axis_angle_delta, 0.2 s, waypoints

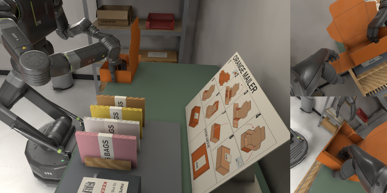R 448 -89 839, 0 -3 -100, 1 100 -3, 52, tips 15 13 124, 21 81 125, 4 80 125, -12 81 122, -27 83 110. L 367 168 875, 39 -24 -89, -91 2 -41, 69, tips 15 -5 124, 21 -89 125, 4 -89 125, -13 -90 122, -28 -91 109. Base. Camera 699 -1024 1370, -8 82 -56, 99 11 1

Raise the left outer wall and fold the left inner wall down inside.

right position: -0.2 -0.3 -0.6; rotation: -0.97 0.20 0.10 1.0; gripper: 5.1; thumb: 0.0 0.1 0.0; index: 0.0 -0.1 0.0; middle: 0.1 -0.2 0.1; ring: 0.0 -0.1 0.0; little: 0.0 -0.1 0.0
left position: -1.3 1.9 -0.7; rotation: 0.33 -0.56 -0.76 14.5; gripper: 7.4; thumb: 0.0 0.2 0.0; index: 0.0 -0.2 0.0; middle: 0.0 -0.2 0.0; ring: 0.0 -0.2 0.0; little: 0.0 -0.2 -0.1
base: 0.0 0.0 0.0
